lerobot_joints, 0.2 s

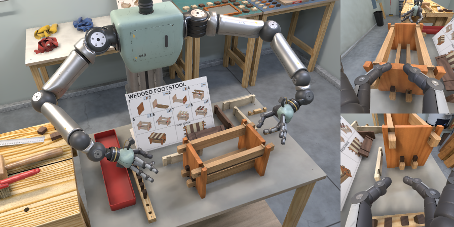R joints 33 57 -45 97 -54 26 116, 503 -148 997, 8 88 -46, 99 -4 10, 22, tips 0 -21 145, 23 101 130, 0 19 146, -23 102 129. L joints 79 70 -103 73 -30 67 123, 560 352 1063, 16 -92 -36, -99 -13 -10, 22, tips 0 21 145, 23 -102 129, 0 -19 146, -23 -102 129. Torso joints 843. Base. Camera 1364 -324 1995, -72 23 -65, 33 94 -3
{"right_j1.pos": 32.6, "right_j2.pos": 56.9, "right_j3.pos": -45.0, "right_j4.pos": 97.5, "right_j5.pos": -53.5, "right_j6.pos": 25.9, "right_j7.pos": 115.6, "right_grip.pos": 17, "right_thumb_x.pos": 0.0, "right_thumb_y.pos": -20.7, "right_thumb_z.pos": 144.9, "right_index_x.pos": 23.0, "right_index_y.pos": 101.3, "right_index_z.pos": 130.4, "right_middle_x.pos": 0.0, "right_middle_y.pos": 19.0, "right_middle_z.pos": 146.3, "right_ring_x.pos": -23.0, "right_ring_y.pos": 102.4, "right_ring_z.pos": 129.2, "left_j1.pos": 78.8, "left_j2.pos": 69.7, "left_j3.pos": -103.0, "left_j4.pos": 73.3, "left_j5.pos": -30.0, "left_j6.pos": 66.9, "left_j7.pos": 123.1, "left_grip.pos": 17, "left_thumb_x.pos": 0.0, "left_thumb_y.pos": 20.7, "left_thumb_z.pos": 144.8, "left_index_x.pos": 23.0, "left_index_y.pos": -102.2, "left_index_z.pos": 129.3, "left_middle_x.pos": 0.0, "left_middle_y.pos": -18.8, "left_middle_z.pos": 146.4, "left_ring_x.pos": -23.0, "left_ring_y.pos": -102.3, "left_ring_z.pos": 129.1, "t1.pos": 843.2, "forward.pos": 0.0, "left.pos": 0.0, "turn_left.pos": 0.0}

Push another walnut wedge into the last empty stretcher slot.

{"right_j1.pos": 31.9, "right_j2.pos": 63.8, "right_j3.pos": -43.2, "right_j4.pos": 99.5, "right_j5.pos": -54.1, "right_j6.pos": 31.8, "right_j7.pos": 116.0, "right_grip.pos": 18, "right_thumb_x.pos": 0.0, "right_thumb_y.pos": -21.0, "right_thumb_z.pos": 145.0, "right_index_x.pos": 23.0, "right_index_y.pos": 102.7, "right_index_z.pos": 129.4, "right_middle_x.pos": 0.0, "right_middle_y.pos": 19.1, "right_middle_z.pos": 146.3, "right_ring_x.pos": -23.0, "right_ring_y.pos": 102.3, "right_ring_z.pos": 129.3, "left_j1.pos": 84.3, "left_j2.pos": 74.1, "left_j3.pos": -103.7, "left_j4.pos": 86.3, "left_j5.pos": -28.1, "left_j6.pos": 60.0, "left_j7.pos": 129.7, "left_grip.pos": 17, "left_thumb_x.pos": 0.0, "left_thumb_y.pos": 20.3, "left_thumb_z.pos": 144.2, "left_index_x.pos": 23.0, "left_index_y.pos": -102.5, "left_index_z.pos": 129.0, "left_middle_x.pos": 0.0, "left_middle_y.pos": -18.7, "left_middle_z.pos": 146.4, "left_ring_x.pos": -23.0, "left_ring_y.pos": -102.3, "left_ring_z.pos": 129.0, "t1.pos": 843.5, "forward.pos": 0.1, "left.pos": 0.1, "turn_left.pos": 0.0}
